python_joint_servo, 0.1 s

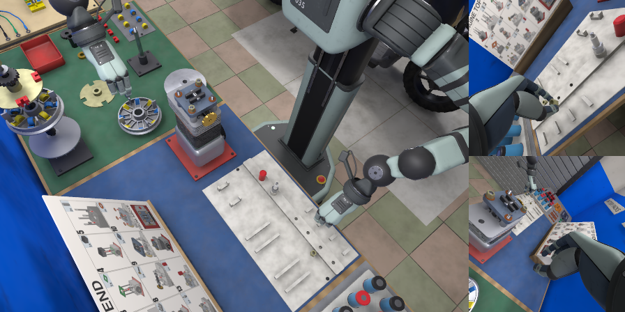R joints 116 11 34 49 -4 -68 -80, 614 -75 295, 0 -1 -100, -1 100 -1, 11, tips 13 23 104, 13 56 106, 5 37 63, -8 34 56. L joints 129 114 34 127 43 30 -89, 354 386 67, 0 0 -100, -100 -2 0, 2, tips 13 -29 104, 14 -50 105, 6 -38 53, -9 -36 47. Torso joints 825. Base. Camera 723 452 880, -31 -37 -88, -80 59 4
right.servo_j([2.025, 0.183, 0.600, 0.860, -0.071, -1.186, -1.397])
right.gripper.move(0.011)
right.move_thumb(0.013, 0.023, 0.104)
right.move_index(0.013, 0.056, 0.106)
right.move_middle(0.005, 0.037, 0.063)
right.move_ring(-0.008, 0.034, 0.056)
left.servo_j([2.253, 1.982, 0.595, 2.220, 0.748, 0.532, -1.545])
left.gripper.move(0.002)
left.move_thumb(0.013, -0.029, 0.104)
left.move_index(0.014, -0.050, 0.105)
left.move_middle(0.006, -0.038, 0.053)
left.move_ring(-0.009, -0.036, 0.047)
torso.move(0.825)
base.move(0.000, 0.000, 0.000)

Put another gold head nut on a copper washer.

right.servo_j([2.024, 0.183, 0.600, 0.858, -0.071, -1.188, -1.397])
right.move_ring(-0.008, 0.033, 0.055)
left.servo_j([2.339, 1.741, 0.504, 2.317, 0.795, 0.610, -1.217])
left.gripper.move(0.000)
left.move_thumb(0.015, -0.040, 0.100)
left.move_index(0.015, -0.040, 0.101)
